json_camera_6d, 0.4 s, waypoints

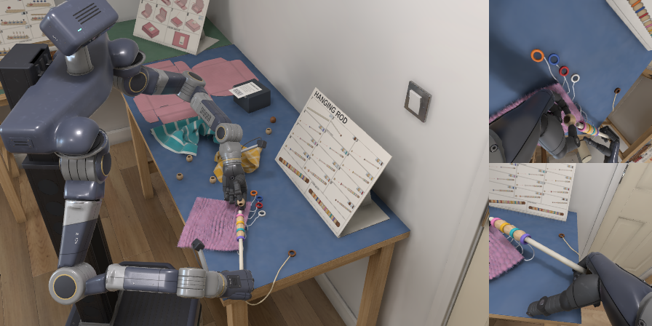R -15 340 1437, 2 43 90, 98 -18 7, 36, tips 60 -13 115, 21 42 62, 5 33 87, -10 37 59, -15 24 69. L -13 129 1588, 2 71 -71, -15 -70 -70, 9, tips 17 -29 107, 18 -63 108, 6 -44 65, -10 -42 58, -22 -42 52. Base. Camera 1953, -2 -78 -63
{"right": {"position": [-0.015, 0.340, 1.437], "rotation": [-0.193, -0.886, 0.422, 0.981, -0.181, 0.069], "gripper": 0.036, "thumb": [0.060, -0.013, 0.115], "index": [0.021, 0.042, 0.062], "middle": [0.005, 0.033, 0.087], "ring": [-0.010, 0.037, 0.059], "little": [-0.015, 0.024, 0.069]}, "left": {"position": [-0.013, 0.129, 1.588], "rotation": [0.988, -0.124, -0.095, -0.155, -0.698, -0.700], "gripper": 0.009, "thumb": [0.017, -0.029, 0.107], "index": [0.018, -0.063, 0.108], "middle": [0.006, -0.044, 0.065], "ring": [-0.010, -0.042, 0.058], "little": [-0.022, -0.042, 0.052]}, "base": [0.000, 0.000, 0.000]}

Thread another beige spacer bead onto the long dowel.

{"right": {"position": [-0.015, 0.340, 1.437], "rotation": [-0.194, -0.886, 0.422, 0.981, -0.182, 0.069], "gripper": 0.036, "thumb": [0.060, -0.013, 0.116], "index": [0.021, 0.042, 0.062], "middle": [0.005, 0.033, 0.088], "ring": [-0.011, 0.040, 0.057], "little": [-0.013, 0.024, 0.068]}, "left": {"position": [-0.016, 0.137, 1.578], "rotation": [0.988, -0.126, -0.090, -0.154, -0.721, -0.675], "gripper": 0.000, "thumb": [0.017, -0.032, 0.105], "index": [0.018, -0.058, 0.107], "middle": [0.006, -0.044, 0.065], "ring": [-0.010, -0.041, 0.058], "little": [-0.021, -0.042, 0.052]}, "base": [0.000, 0.000, 0.000]}
